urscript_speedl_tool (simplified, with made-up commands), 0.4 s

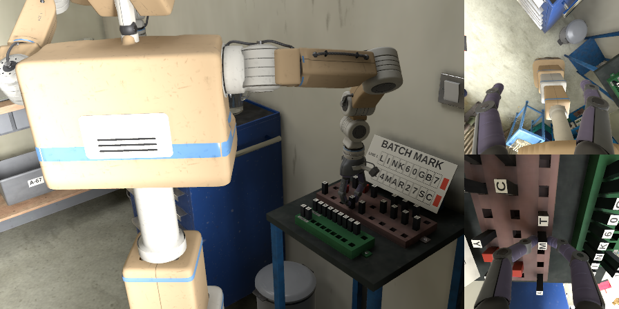R 298 808 1298, 0 100 0, -82 0 -57, 12, tips 0 -14 146, 0 15 147. L -307 471 1490, 0 100 0, 100 0 -9, 126, tips 0 75 146, 0 -74 147. Base. Camera 859, -3 44 90, 100 8 0

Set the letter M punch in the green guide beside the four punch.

right: speedl(in_tool([0.000, 0.000, 0.000, 0.00, 0.00, 0.00]), a=5)
right: rq_move(255)
right: set_thumb([0.000, 0.038, -0.020])
right: set_index([0.000, -0.059, -0.032])
left: speedl(in_tool([0.000, 0.000, 0.000, 0.00, 0.00, 0.00]), a=5)
left: rq_move(0)
left: set_thumb([0.000, 0.000, 0.000])
left: set_index([0.000, 0.000, 0.000])
set_base([0.000, 0.000, 0.000])
